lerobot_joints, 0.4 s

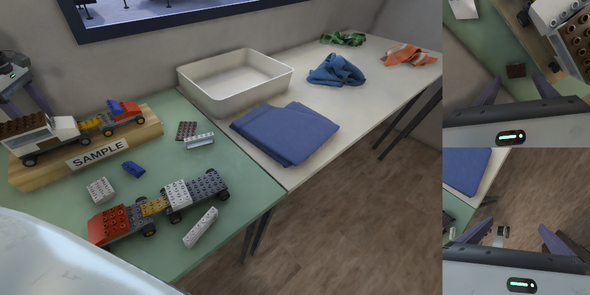R joints 132 37 -116 69 -60 103 -149, 510 -290 308, 0 0 -100, -4 -100 0, 128. L joints 94 78 -93 39 90 -91 -99, 356 743 73, 0 0 -100, -87 -50 0, 84. Torso joints 275. Base. Head 24 46. Camera 143 32 464, 63 28 -73, 40 -92 0
{"right_j1.pos": 132.3, "right_j2.pos": 36.9, "right_j3.pos": -115.6, "right_j4.pos": 69.3, "right_j5.pos": -59.8, "right_j6.pos": 103.4, "right_j7.pos": -149.3, "right_grip.pos": 100, "left_j1.pos": 94.2, "left_j2.pos": 77.8, "left_j3.pos": -93.0, "left_j4.pos": 39.2, "left_j5.pos": 89.7, "left_j6.pos": -91.4, "left_j7.pos": -99.0, "left_grip.pos": 65, "t1.pos": 274.6, "forward.pos": 0.0, "left.pos": 0.0, "turn_left.pos": 0.0, "pan.pos": 23.7, "tilt.pos": 46.5}

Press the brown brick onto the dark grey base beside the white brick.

{"right_j1.pos": 132.3, "right_j2.pos": 36.9, "right_j3.pos": -115.6, "right_j4.pos": 69.4, "right_j5.pos": -59.8, "right_j6.pos": 103.4, "right_j7.pos": -149.2, "right_grip.pos": 100, "left_j1.pos": 87.3, "left_j2.pos": 77.7, "left_j3.pos": -95.0, "left_j4.pos": 39.4, "left_j5.pos": 95.5, "left_j6.pos": -84.7, "left_j7.pos": -99.3, "left_grip.pos": 65, "t1.pos": 275.4, "forward.pos": -0.1, "left.pos": 0.0, "turn_left.pos": 0.0, "pan.pos": 23.7, "tilt.pos": 46.5}
